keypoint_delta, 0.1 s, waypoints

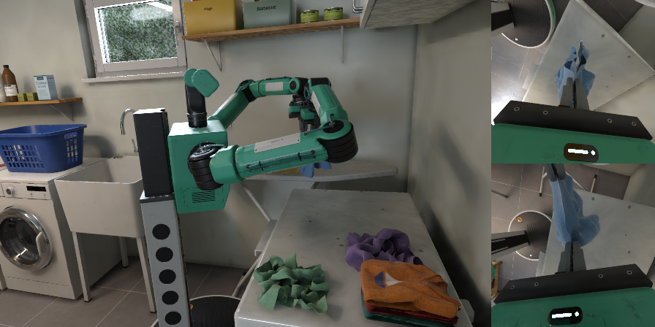R 257 269 1320, -3 96 29, 99 0 12, 2. L 238 272 1441, 3 97 -26, 99 0 12, 3. Base. Camera 551, -2 26 97, 100 6 0

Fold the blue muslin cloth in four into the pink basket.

R500500500504500501495500500 L500500499495500502504500503 B500500566
